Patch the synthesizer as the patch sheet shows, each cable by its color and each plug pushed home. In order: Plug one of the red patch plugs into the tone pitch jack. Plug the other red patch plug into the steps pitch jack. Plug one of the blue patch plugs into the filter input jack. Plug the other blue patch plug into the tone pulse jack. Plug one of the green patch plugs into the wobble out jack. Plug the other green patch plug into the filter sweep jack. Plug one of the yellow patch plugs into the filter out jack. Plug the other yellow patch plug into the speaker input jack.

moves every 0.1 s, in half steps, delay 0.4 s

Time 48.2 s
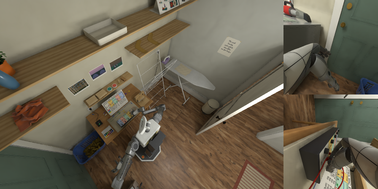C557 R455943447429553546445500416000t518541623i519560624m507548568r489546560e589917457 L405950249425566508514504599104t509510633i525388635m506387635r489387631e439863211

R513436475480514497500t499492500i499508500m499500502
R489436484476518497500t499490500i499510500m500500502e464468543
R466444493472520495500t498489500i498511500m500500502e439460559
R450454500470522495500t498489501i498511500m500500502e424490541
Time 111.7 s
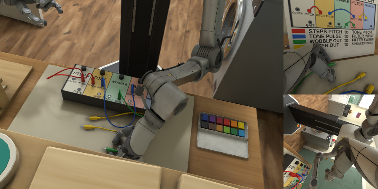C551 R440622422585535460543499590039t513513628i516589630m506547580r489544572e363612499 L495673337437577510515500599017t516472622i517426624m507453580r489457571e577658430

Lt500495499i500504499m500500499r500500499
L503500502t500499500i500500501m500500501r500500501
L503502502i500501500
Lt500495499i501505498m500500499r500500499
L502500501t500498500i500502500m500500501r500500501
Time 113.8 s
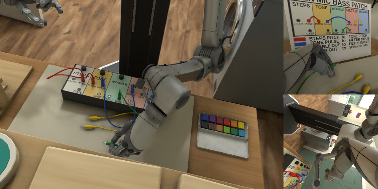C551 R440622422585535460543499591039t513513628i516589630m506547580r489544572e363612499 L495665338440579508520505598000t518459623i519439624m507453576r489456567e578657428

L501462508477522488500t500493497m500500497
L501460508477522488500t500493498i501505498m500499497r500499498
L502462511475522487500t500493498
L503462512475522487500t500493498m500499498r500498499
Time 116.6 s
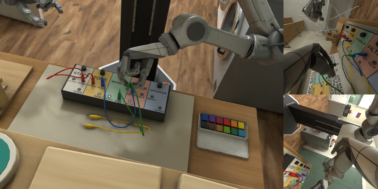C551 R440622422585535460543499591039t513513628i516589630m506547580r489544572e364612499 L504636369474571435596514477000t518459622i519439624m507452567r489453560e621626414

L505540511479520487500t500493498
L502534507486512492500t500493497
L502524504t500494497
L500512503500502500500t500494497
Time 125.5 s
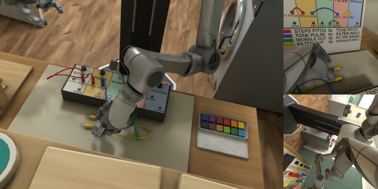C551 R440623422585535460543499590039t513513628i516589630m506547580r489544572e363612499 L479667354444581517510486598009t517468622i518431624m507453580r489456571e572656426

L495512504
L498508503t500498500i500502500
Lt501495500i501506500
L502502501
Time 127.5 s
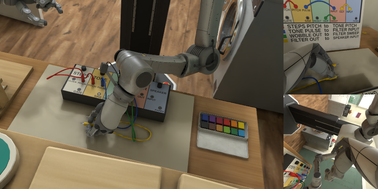C551 R440622422585535460543499591039t513513628i516589630m506547580r489544572e363612499 L475670355445582516508487599000t518460622i519441623m507453573r489456564e571656426

L507454508474524491500
L507454508474524491500
L507456508474524491500e530472470
L509458509474524491500
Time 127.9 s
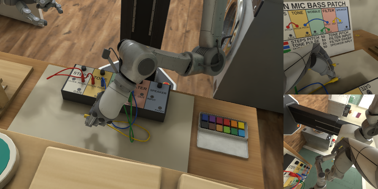C551 R440622422585535460543499591039t513513628i516589630m506547580r489544572e363612499 L476658356452588508523503597000t518460623i519440624m507453569r489455561e575652420

L509458509474524491500t500493497i501506497m500499499r500499500
L509462511474522491500t501494497
L510462510474522491500t501493497
L513464512474524491500t501493498i501505498
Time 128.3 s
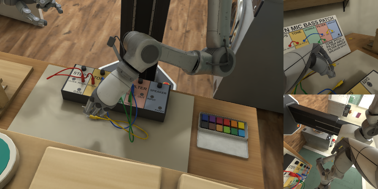C551 R440622422585535460543499591039t513513628i516589630m506547580r489544572e363612499 L478649357460592498541520589000t518460622i519440624m507452568r489454560e582647414

L517466515474524491500t501493498
L518468516474524491500
L520472517474524491500t501493497i501506497
L523476519474524491500t501492497i501507497
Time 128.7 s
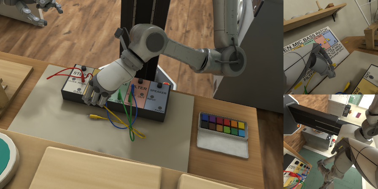C551 R440622422585535460543499591039t513513628i516589630m506547580r489544572e363612499 L480642359465593486557533575000t518460622i519440624m507451567r489453560e588642410

L526478522474524491500t501491496
L529482521475522489500t500491496i501508496
L529486521475522489500t501489495i502510495
L531490522474524491500t501491496i502508496
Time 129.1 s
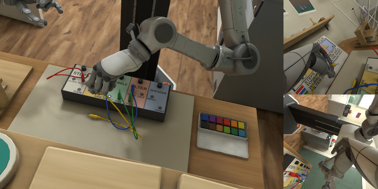C551 R440622422585535460543499591039t513513628i516589630m506547580r489544572e364612499 L484635362469591473572541556000t518460623i519440624m507451567r489453560e597636408

L532494524474524491500t501489495i502509495
L532496524474524491500t501488495i501511495
L532498524474524491500t501487494i501512494
L532500524474524491500t501486494
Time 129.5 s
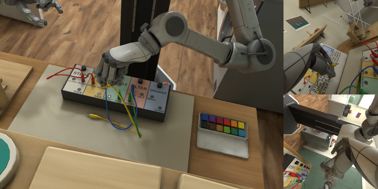C551 R440622422585535460543499590039t513513628i516589630m506547580r489544572e364612499 L490632366470587461583544534000t518460622i520440624m507451567r489453560e607631408

L532500524475524489500t501487494i502511494
L534502525475522489500t501486494i502512494
L534504525476522492500t501486494
L534506525474524491500t501488495i502511495
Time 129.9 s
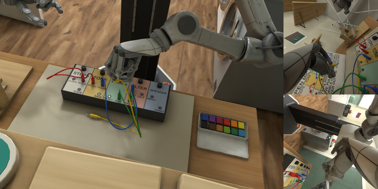C551 R440622422585535460543499590039t513513628i516589630m506547580r489544572e364612499 L497632370468580449590542510000t518460622i519440624m507451567r489453560e619625411

L535508523475524489500t501486494i502512494
L535510523474524491500t501486494
L535514523474524491500t501486493
L533520522474524491500t501486493
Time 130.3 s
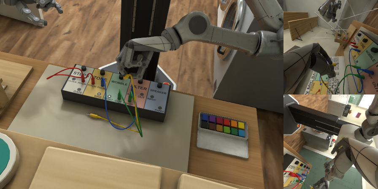C551 R440622422585535460543499591039t513513628i516589630m506547580r489544572e363612499 L504632375464572440593535487000t518460622i519440624m507451567r489453560e630617415

L530526520475522489500t501486494
L525534516475522489500t501488495i502510495
L519540514474524491500t501486494i502512494
L515544511474522491500t500490496i501508496
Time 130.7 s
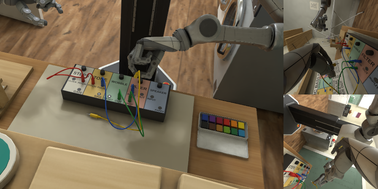C551 R440622422585535460543499591039t513513628i516589630m506547580r489544572e363612499 L511635379458562434590524464000t518460622i519440624m507451567r489453560e639609420

L511544508477520491500t500492496i501506497
L506536505488514493500t500493497i501505498
L503526502t500492497
Lt500493497
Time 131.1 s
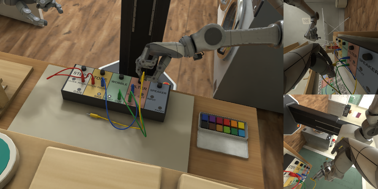C551 R440622422585535460543499590039t513513628i516589630m506547580r489544572e364612499 L515643382450552430584509446000t518460622i519440624m507451567r489453560e643606424

L500502503500500500500t500493497
Lt500493497
Lt500493497
L502500501t500493497
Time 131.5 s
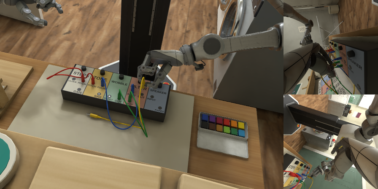C551 R440622422585535460543499590039t513513628i516589630m506547580r489544572e363612499 L515649383447549431581503441000t518460622i519440624m507451567r489453560e643606424

L502508501498500499500t500493497
L502514504498500496500t500493497
L502516504496500495500t500493497
L500514503t500493497
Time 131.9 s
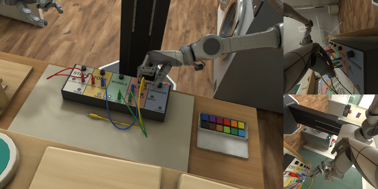C551 R440622422585535460543499591039t513513628i516589630m506547580r489544572e363612499 L515649383447549430581503441000t518460622i519440624m507451567r489453560e643606424

L499512502t500493497
L502508501t500493497
L502508501t500493497
L502508501t500493497
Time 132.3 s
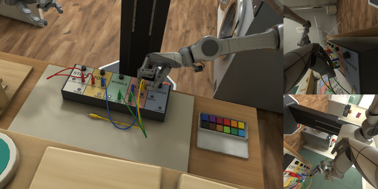C551 R440622422585535460543499590039t513513628i516589630m506547580r489544572e363612499 L515653383449549430581499441000t518460622i519440624m507451567r489453560e642608424

L502508501t500493497
L502508501t500493497
Lt500493497
Lt500491496i501506497
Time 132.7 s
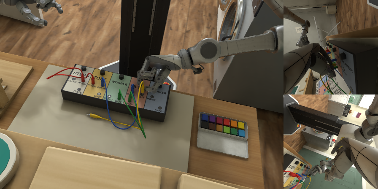C551 R440622422585535460543499590039t513513628i516589630m506547580r489544572e363612499 L515655383449549430581500441000t518460622i519440624m507451567r489453560e642610425

Lt500490496i501508497
Lt501489495i502509495
Lt500488495i502510495
Lt500486494i502512494
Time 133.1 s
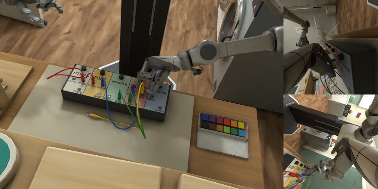C551 R440622422585535460543500590039t513513628i516589630m506547580r489544572e364612499 L515656383449549430581500441000t518460622i519440624m507451567r489453560e642610425

Lt501486494
Lt501483492i503514492m500500501
L502504501t502476488i505521487
L502508501t502473486i505524485
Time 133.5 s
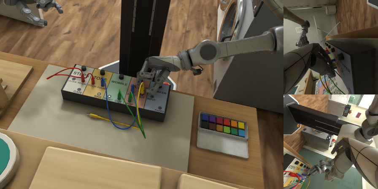C551 R440622422585535460543499590039t513513628i516589630m506547580r489544572e364612499 L515656383449549430581500441000t518460622i519440624m507451567r489453560e642610425

L502514501t503473486i505524484
L500518503t503473485
L502522501t502473485
L502524501t502473485
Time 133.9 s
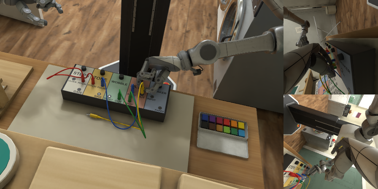C551 R440622422585535460543500590039t513513628i516589630m506547580r489544572e364612499 L515657383449549430581500441000t518460622i519440624m507451568r489453560e642611425

L502518501t503473487i506525483
L502516501501498498500t503473487
Lt503473486
Lt503473486
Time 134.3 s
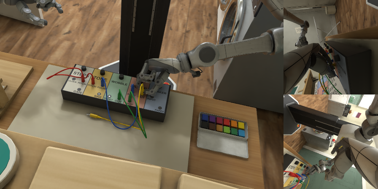C551 R440622422585535460543500590039t513513628i516589630m506547580r489544572e364612499 L515659383448548429580499441000t518460622i519441624m507451568r489453560e641613426

L503512500t503473486
L504506501t503473486
L504498501t502478489i504520487
L502496501t501491497i502508496
L503496502t500501500i500501500
